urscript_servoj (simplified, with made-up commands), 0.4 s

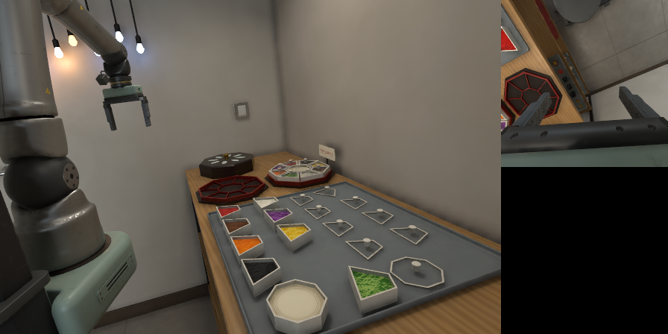R joints -7 6 -4 106 1 68 2, 465 22 1140, 0 0 -100, 0 100 0, 110. Torso joints 538. Camera -452 -449 1208, 96 10 -26, 7 -99 -12
servoj([-0.1244, 0.1050, -0.0783, 1.8471, 0.0105, 1.1895, 0.0429])
rq_move(0)
set_torso([0.538])

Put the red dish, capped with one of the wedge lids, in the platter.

servoj([-0.1251, 0.1051, -0.0780, 1.8470, 0.0088, 1.1897, 0.0443])
